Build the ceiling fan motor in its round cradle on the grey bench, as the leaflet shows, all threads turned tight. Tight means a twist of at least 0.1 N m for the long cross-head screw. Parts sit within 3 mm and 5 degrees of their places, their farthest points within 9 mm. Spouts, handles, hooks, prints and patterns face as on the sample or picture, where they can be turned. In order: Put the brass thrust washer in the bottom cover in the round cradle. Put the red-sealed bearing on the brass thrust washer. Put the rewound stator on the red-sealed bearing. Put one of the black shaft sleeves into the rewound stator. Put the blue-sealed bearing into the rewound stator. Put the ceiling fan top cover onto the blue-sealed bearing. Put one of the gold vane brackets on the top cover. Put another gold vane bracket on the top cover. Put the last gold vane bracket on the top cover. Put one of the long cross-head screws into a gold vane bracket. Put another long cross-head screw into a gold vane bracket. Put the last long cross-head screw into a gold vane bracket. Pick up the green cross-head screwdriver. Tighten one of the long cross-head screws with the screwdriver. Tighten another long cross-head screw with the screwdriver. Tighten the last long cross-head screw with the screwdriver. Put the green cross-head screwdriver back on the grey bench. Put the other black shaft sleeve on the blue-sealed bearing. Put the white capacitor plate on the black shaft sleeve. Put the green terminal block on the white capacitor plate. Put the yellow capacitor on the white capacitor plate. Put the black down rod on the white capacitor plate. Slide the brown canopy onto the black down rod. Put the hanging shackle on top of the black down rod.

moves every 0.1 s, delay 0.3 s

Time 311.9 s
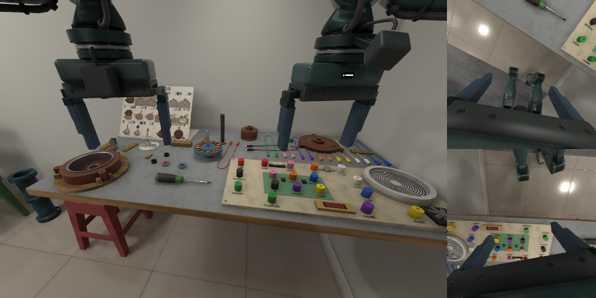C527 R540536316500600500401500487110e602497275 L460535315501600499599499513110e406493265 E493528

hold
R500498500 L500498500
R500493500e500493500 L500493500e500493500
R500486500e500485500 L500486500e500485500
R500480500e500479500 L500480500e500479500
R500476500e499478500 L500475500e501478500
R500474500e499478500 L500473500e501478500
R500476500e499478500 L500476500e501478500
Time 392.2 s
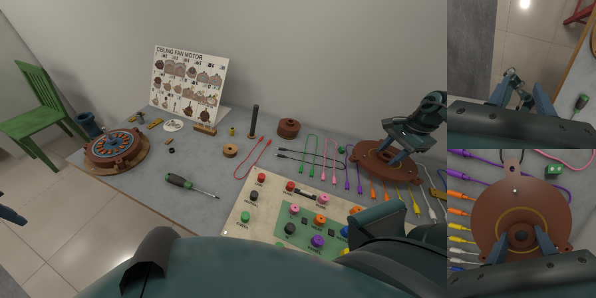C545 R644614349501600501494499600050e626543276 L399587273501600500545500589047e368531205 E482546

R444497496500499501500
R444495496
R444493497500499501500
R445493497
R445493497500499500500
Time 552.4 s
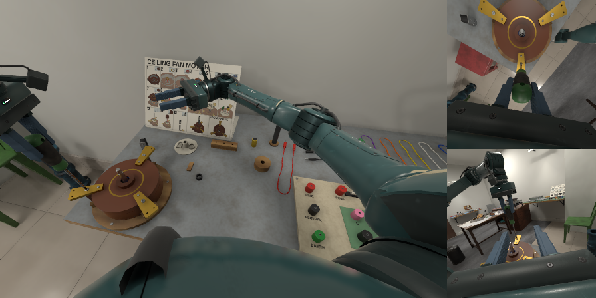C545 R453565357410499456456500590049e552564325 L401569312500600499490499400032e378510241 E482546

L499503500500563500500
L499503501500563500500e497508500
L498503501500563500500
L499503501500562500500
L499503501501563500500e497506498
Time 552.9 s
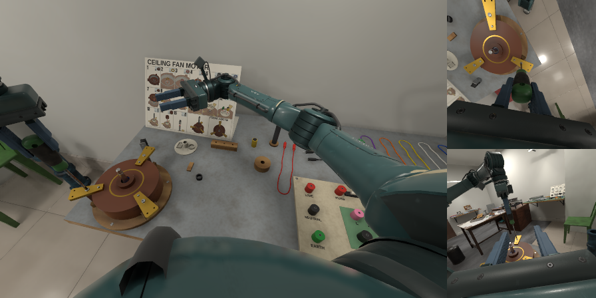C545 R453566357410499456456500590049e552565325 L401570312500600499411500455032e377513242 E482546

L499503501501563500500
L499503501500563500500
L500503501500563500500
L500503501500563500500e498505499
L500503501500564500500
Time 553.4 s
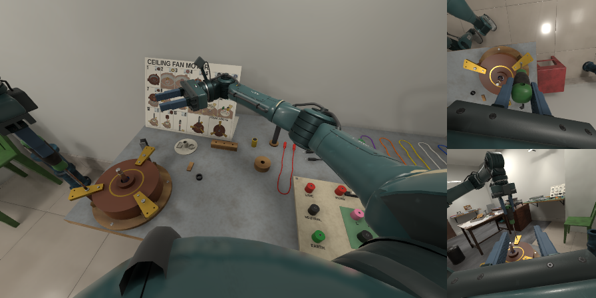C545 R453566357410499456456500590049e552565325 L401570312500600499421500561032e376516242 E482546

L500503501500563500500
L500503501500563500500e498505499
L500503500500562500500
L501503500500562500500
L500502500500563500500
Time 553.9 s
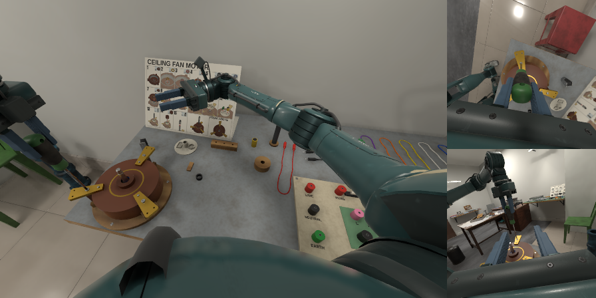C545 R453566357410499456456500590049e552564325 L401570312500600499521501598032e375519243 E482546

L500502500500564500500e499504500
L500501500500559500500
L500501500500538500500
hold
L500501500501503500500
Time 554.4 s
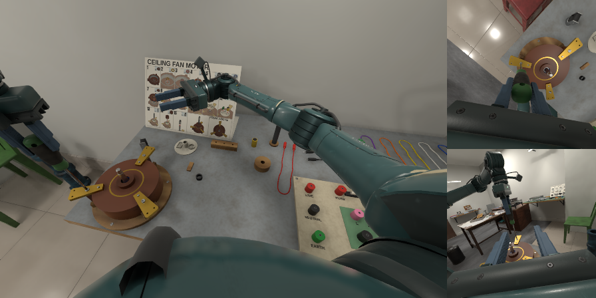C545 R453566357410499456456500590049e552565325 L401570312500600499597500524032e374521243 E482546

hold
hold
L499499501500475499500
L499497501500450499500e501494499
L500497501500439500500
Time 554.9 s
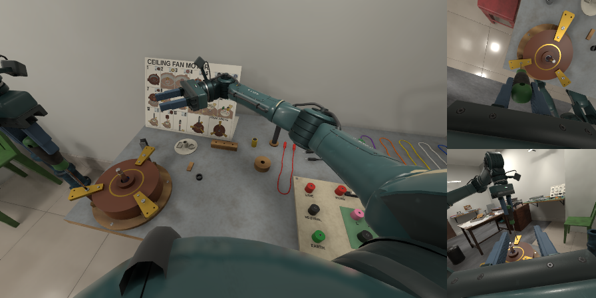C545 R453566357410499456456500590049e552564325 L401570312500600500600500490032e374522243 E482546

L500498500501439500500
L499500500500438500500
L499500500500438500500e502494499
L500500500500438500500
L500499500501438500500
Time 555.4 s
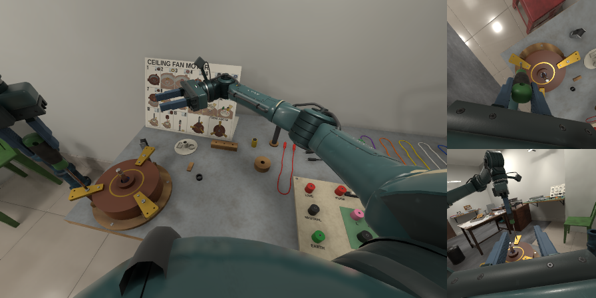C545 R453566357410499456456500590049e552565325 L401569312500600500577500564032e375521243 E482546

L499500499500439500500e501494498
L499500499500438500500
L500499500501438500500
L500499500501438500500e501494498
L500500499500439499500
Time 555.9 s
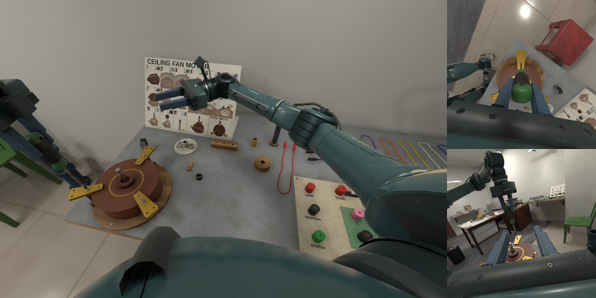C545 R453565357410499456456500590049e552564325 L401569312500600499476501597032e375518242 E482546

L500500499500438499500
L500500499500438500500e502494499
L501500499500438500500
L501500499500438500500
L501499500500439500500e503492499
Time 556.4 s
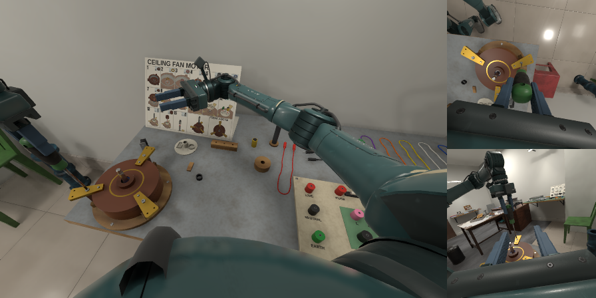C545 R453566357410499456456500590049e552565325 L401569312501600500402501520032e376515241 E482546

L500500500500439500500
L500499500500438500500
L501500500500438500500e504491499
L501501500500438500500
L501502501500439500500
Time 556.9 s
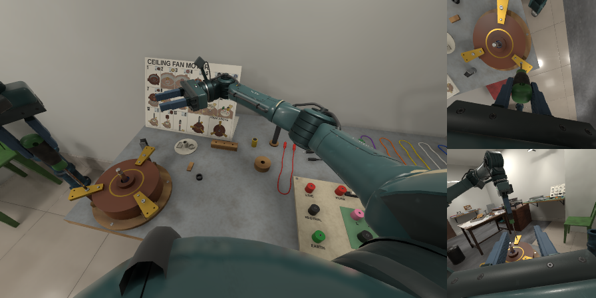C545 R453566357410499456456500590049e552564325 L401569312500600500439500421032e377512241 E482546

L500503501500447500500
L500502500500488500500e501497500
L499503500500533500500
L499503500500556500500
L499503500500561500500
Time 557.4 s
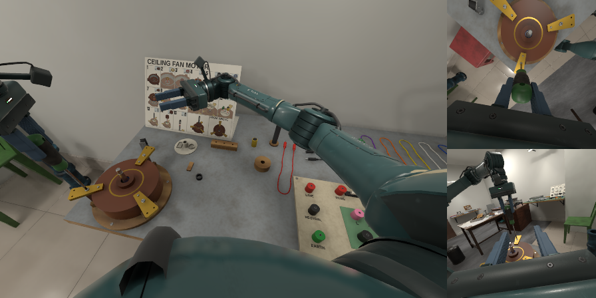C545 R453565357410499456456500590049e552564325 L401570312501600499541499409032e379508241 E482546

L499503500500562500500e496508498
L499503500500562500500
L499503500500562500500
L499503500500562500500e497507499
L499503500500562500500
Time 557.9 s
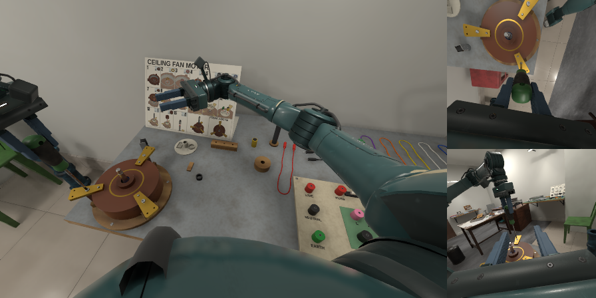C545 R453566357410499456456500590049e552565325 L401570312500600499458499409032e377511241 E482546

L499503501500562500500
L499503501500563500500e497507500
L499503501500562500500
L499503501501562500500
L499503501500562500500e498506500
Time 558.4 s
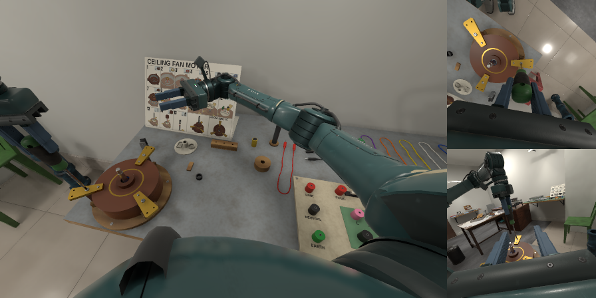C545 R453565357410499456456500590049e552564325 L401570312500600499400500497032e376514242 E482546

L499503501500562500500
L500503501500562500500
L500503501500562500500
L500503501500559500500e499504501
L500503501500538500500
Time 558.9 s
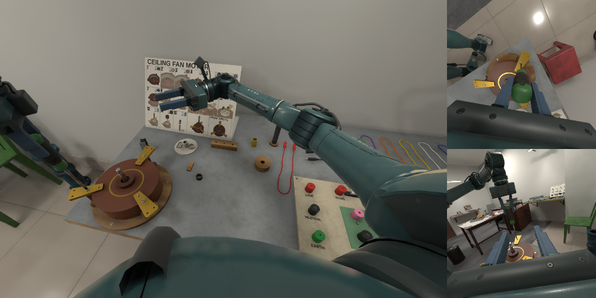C545 R453566357410499456456500590049e552564325 L401570312500600499453501588032e375517242 E482546

L500503501501516500500
hold
hold
L499500500500500500500
L500496499500498500500
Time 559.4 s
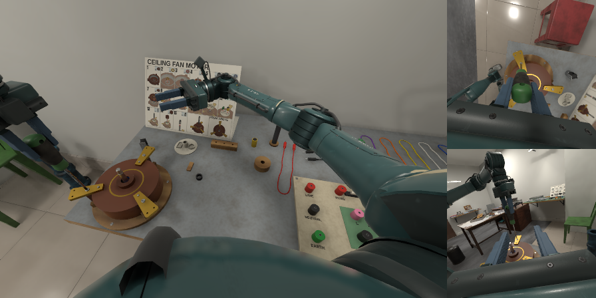C545 R453566357410499456456500590049e552564325 L401570312500600499526501597032e375519243 E482546

L506491498500496500500
L515488496500494500500
L528490494500489500500
L539495492500484500500
L546498490500482500500
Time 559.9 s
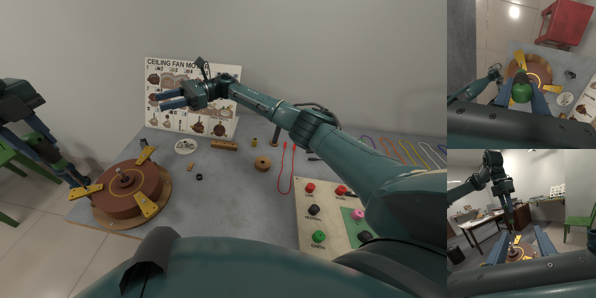C545 R453566357410499456456500590049e552564325 L403568312500600499522501597032e375518242 E482546

L548499489501481500500e510487511
L547500489501481499500e513485513
L546501489500481499500
L544501490500482499500
L540501491500484500500
